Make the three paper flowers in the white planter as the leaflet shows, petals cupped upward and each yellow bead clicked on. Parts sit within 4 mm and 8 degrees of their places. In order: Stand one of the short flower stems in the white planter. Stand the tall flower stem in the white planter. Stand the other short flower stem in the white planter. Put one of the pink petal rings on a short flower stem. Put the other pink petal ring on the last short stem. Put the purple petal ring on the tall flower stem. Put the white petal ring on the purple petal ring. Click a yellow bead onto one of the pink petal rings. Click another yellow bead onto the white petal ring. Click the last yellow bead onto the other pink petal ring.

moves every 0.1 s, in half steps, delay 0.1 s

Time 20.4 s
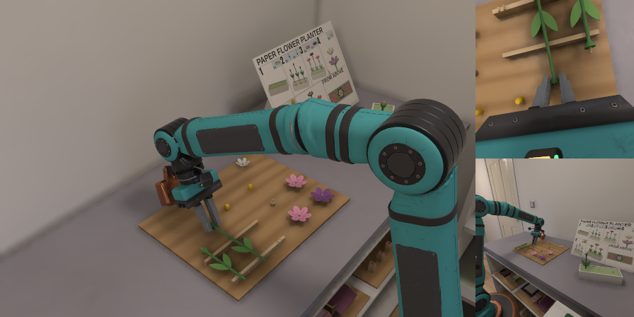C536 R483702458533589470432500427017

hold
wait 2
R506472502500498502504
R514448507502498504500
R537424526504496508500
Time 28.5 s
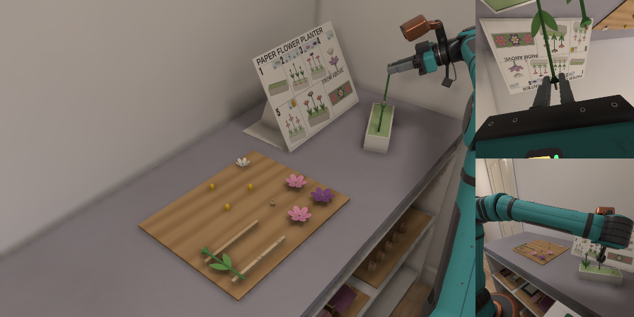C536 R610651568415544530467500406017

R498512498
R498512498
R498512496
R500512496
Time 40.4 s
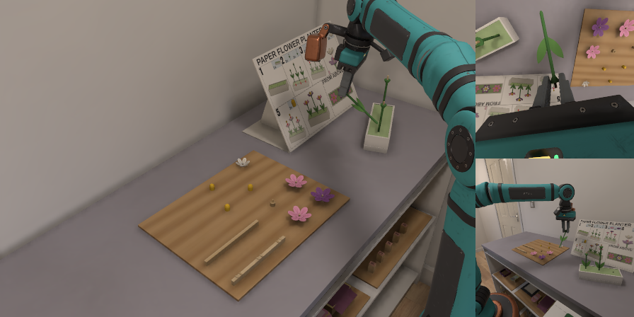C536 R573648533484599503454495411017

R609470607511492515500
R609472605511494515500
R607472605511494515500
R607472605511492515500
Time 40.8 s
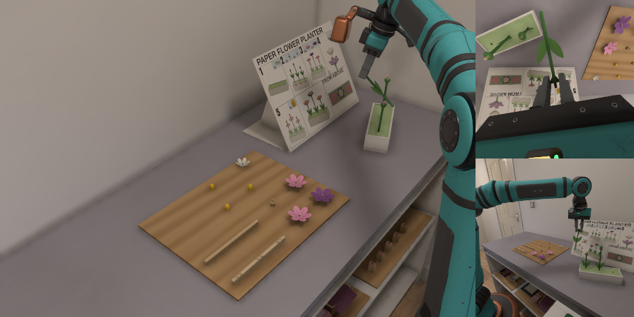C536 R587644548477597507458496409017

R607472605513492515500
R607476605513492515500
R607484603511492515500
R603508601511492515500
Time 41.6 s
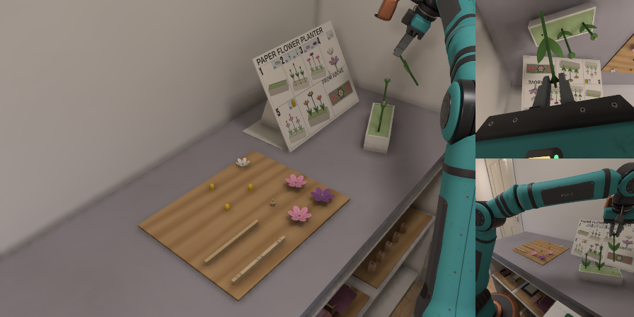C536 R618644579460590514466499406017

R513570511504498504500
R504550502
R502532500
R500516498
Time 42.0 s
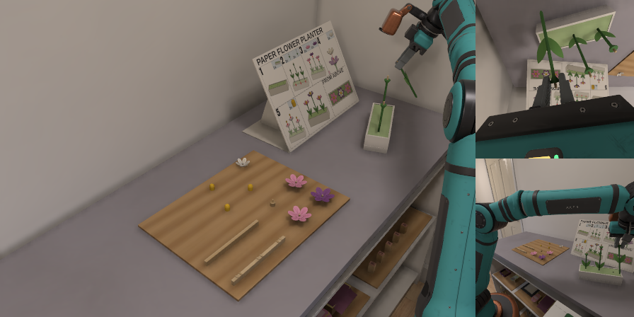C536 R622657583456589516467500406017

hold
hold
hold
hold
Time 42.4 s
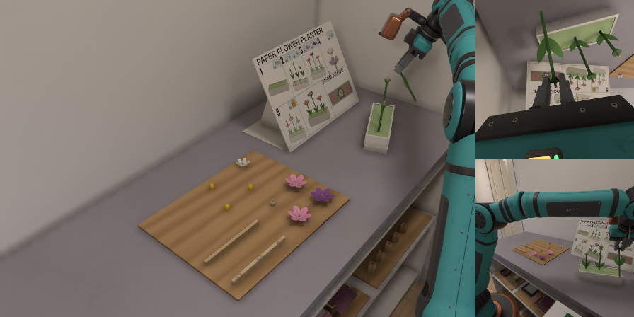C536 R622658583456589516467501406017

hold
hold
R496496496
hold
hold
R498496496
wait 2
R496492498504500508500
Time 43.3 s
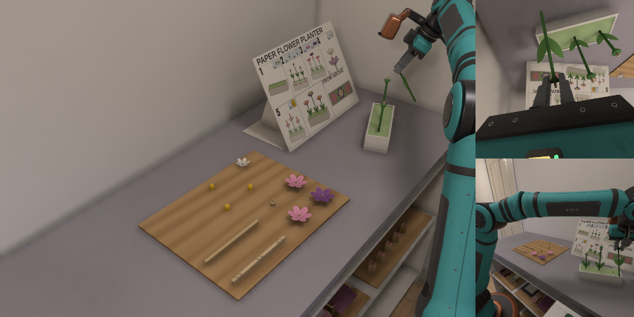C536 R621658583456589516467501406017

R492488498507500518500
R486486501511500527500
R482486503514500537500
R478488505516500543500
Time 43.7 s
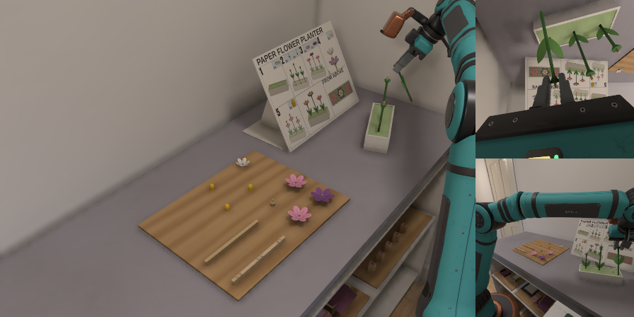C536 R620657583449584519467501406017

R476490505516500547500
R480496505516498547500
R484504503516498547500
R490512502516500543500
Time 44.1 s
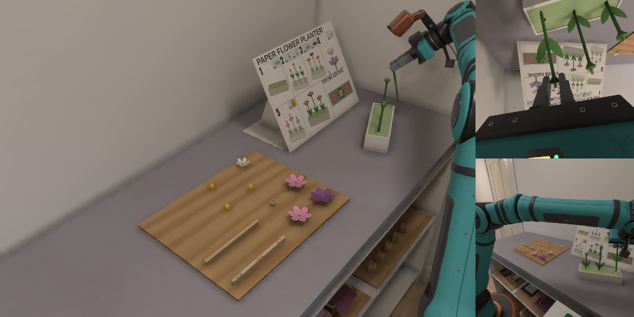C536 R617657584428565525468501405017

R492516500514500539500
R496514500512500531500
R496510498509500524500
R498506498507500516500
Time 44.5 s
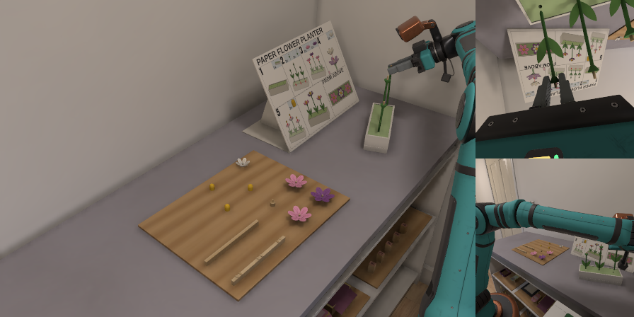C536 R616659584418549528468501405017

R498502498
hold
R498500498500500502500
hold
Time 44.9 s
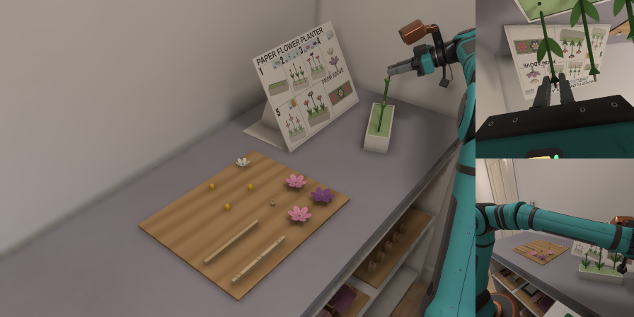C536 R615660584416546529468501405017

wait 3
R500498498
R500502498
R500508498
R498510498
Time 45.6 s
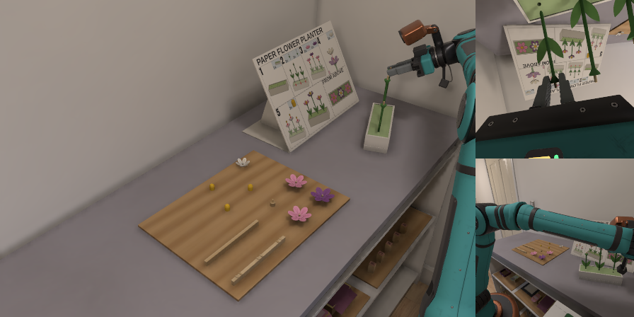C536 R616661585416545529468501405017

R498512498
R498510498
R500512496
R500512496
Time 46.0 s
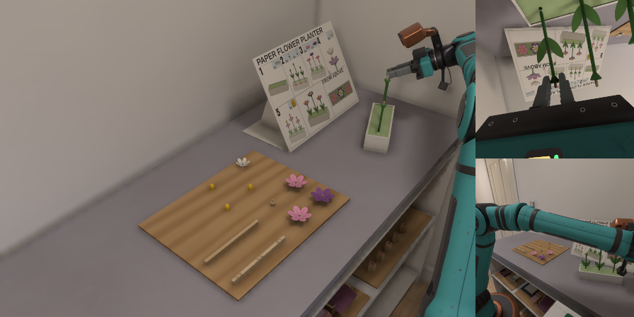C536 R615663585416545529468501405017

R500512496
R498512498
R498512498
R498512498
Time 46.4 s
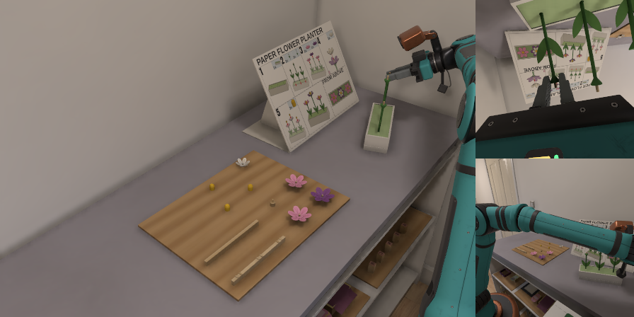C536 R615665585416545529468501405017

R500512498
R500510498
R500510498
R500510498
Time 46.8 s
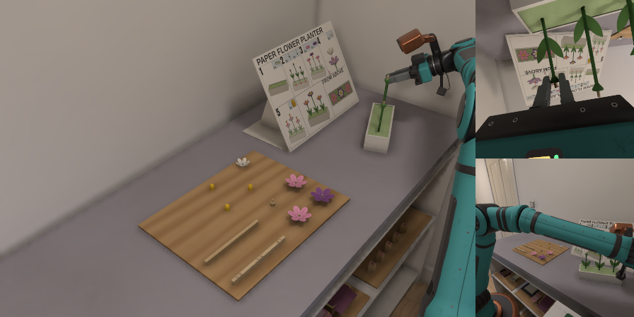C536 R615667585416545529468500405017

R498512496
R498512496
R498512496
R500512498
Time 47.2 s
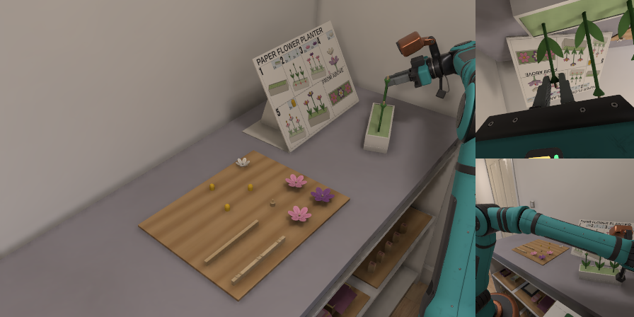C536 R615670585416545529468501405017

R500510498
hold
hold
hold
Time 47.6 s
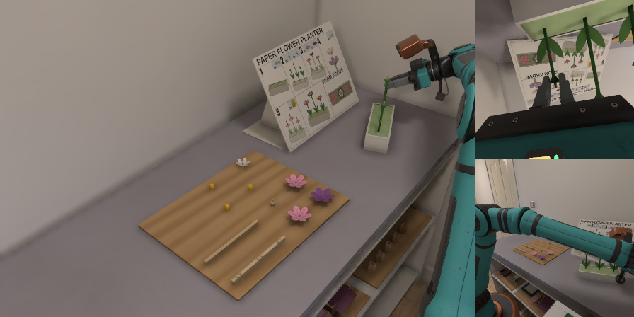C536 R615671585416545529468501405017

hold
R498496498500500500514
hold
hold
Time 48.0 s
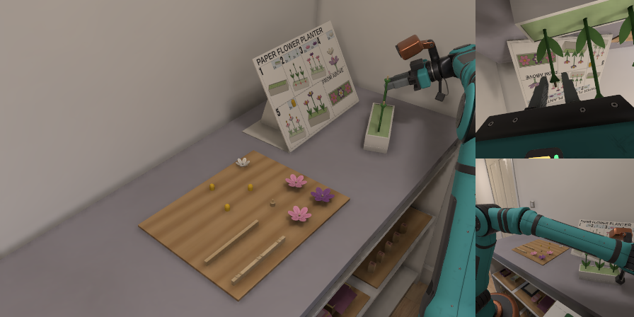C536 R615672585416545529468500405031

hold
R500484496500500498500
R500460496500500496500
R492428490500500492500
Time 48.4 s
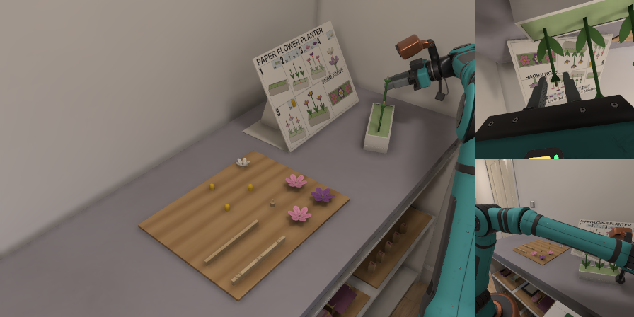C536 R615670585416546529468500405031

R477400481497498486500
R452392466495498480500
R425406450493498476500
R403432437493498472500
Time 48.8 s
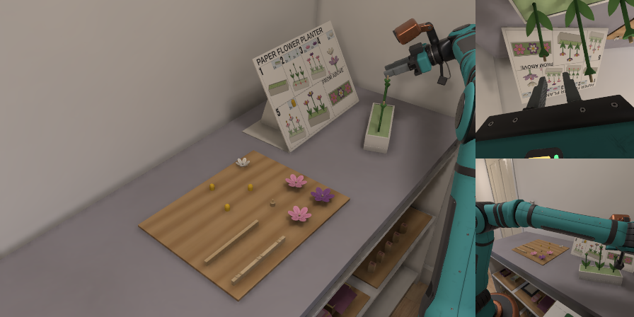C536 R610656581420554527469501405031

R386464426493498472500
R378486420493498470509
R376502414491498472500
R379510410491498470511
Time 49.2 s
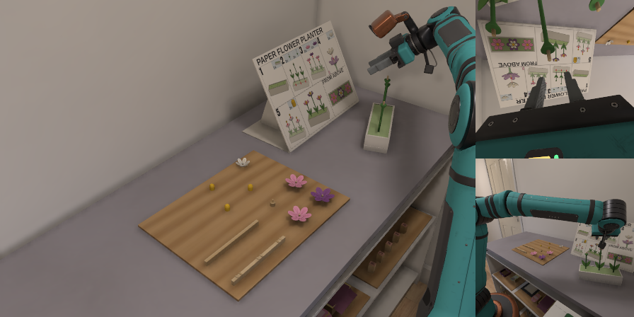C536 R593652570429566524470502405040

R385516404491496470500
R391522395491496470508
R398524389493496470500
R406528380493498472508
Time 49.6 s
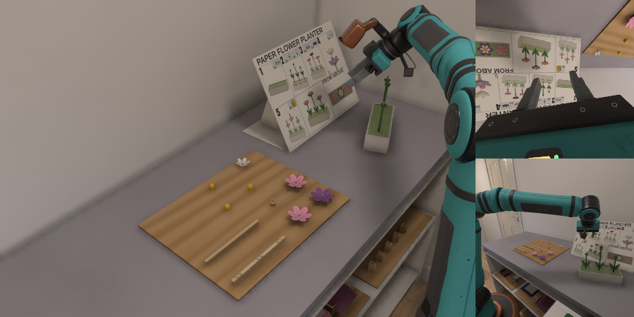C536 R576656555439577520471502404055

R416532376493498472500
R424536370491498472500
R431540367491496470500
R437542363491496470500
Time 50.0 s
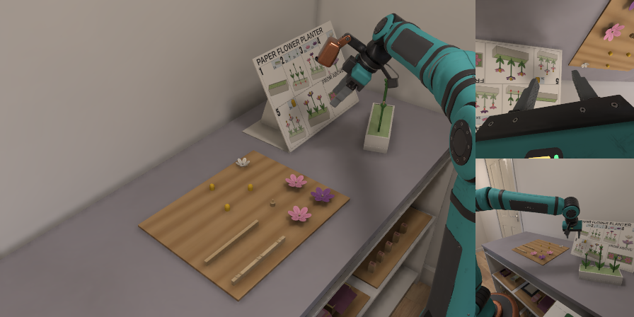C536 R565660539450585516472502404063

R441542361491496472500
R443542361491498472503
R445542361491498472500
R445542363491498472500
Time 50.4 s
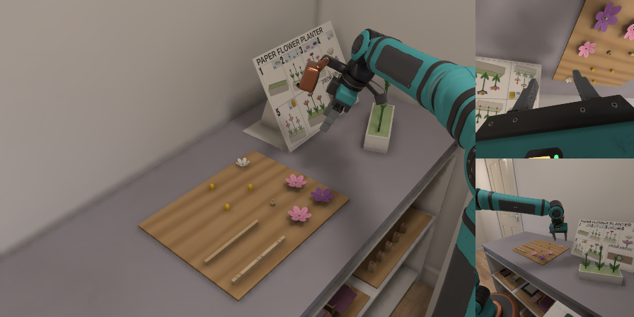C536 R555668516465593511474502403066

R445542363491496472500
R447542362493496472500
R447542360493496472500
R447542360491498472500
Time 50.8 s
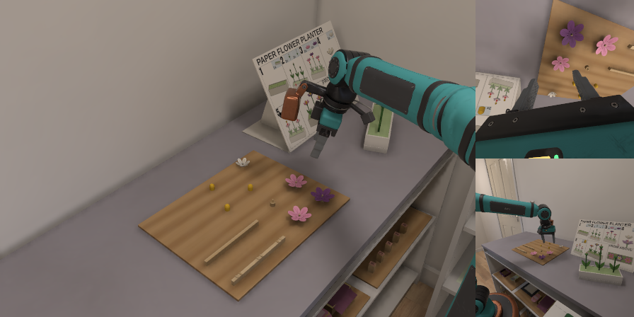C536 R547675495479597507476502403066

R447542360491498472500
R449544368491498474500
R454546382493498476500
R465546406493498480500
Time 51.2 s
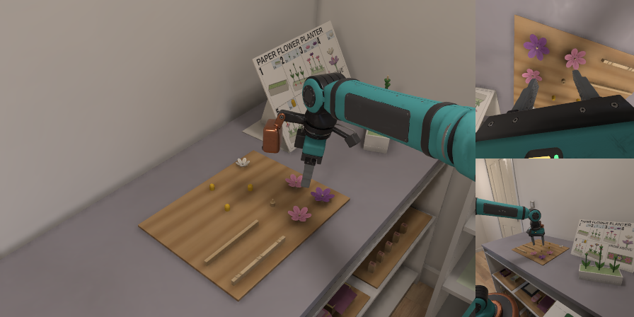C536 R539682475493600503477501403066

R477546435495498486500
R488542463496500492500
R495532482498500496500
R500520492498500498500
